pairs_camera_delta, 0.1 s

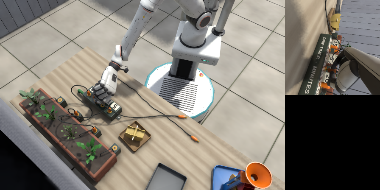R -268 16 1192, -81 53 25, 31 75 -58, 0, tips 24 50 155, 26 80 157, 9 64 88, -14 62 79, -31 59 71. Base. Camera 1086, 1 -55 -83

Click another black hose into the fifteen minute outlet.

position x=+0 y=+2 z=+4 grip=-1 thumb thumb_x=+2 thumb_y=+15 thumb_z=-7 index index_x=+3 index_y=-14 index_z=-7 middle middle_x=+0 middle_y=+0 middle_z=+0 ring ring_x=+0 ring_y=+0 ring_z=+0 little little_x=+1 little_y=+0 little_z=+0 | base forward=+0 left=+0 turn_left=+0.0
